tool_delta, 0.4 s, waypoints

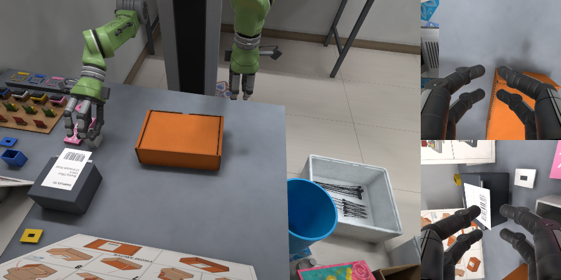R -327 536 432, -13 56 -82, 9 83 55, 24, tips 19 -20 146, 18 20 147, -18 20 147, -18 -20 147. L 97 475 548, 0 100 0, 2 0 -100, 15, tips 18 15 147, 18 -15 146, -18 -15 147, -18 16 146. Base. Camera 634, 3 79 62, 100 -3 0

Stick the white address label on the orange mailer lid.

R501503513500500500483t500505499i500491497m500492497r500508497 L500500500500500500499t500500500i500500500m500500500r500500500 B500500500
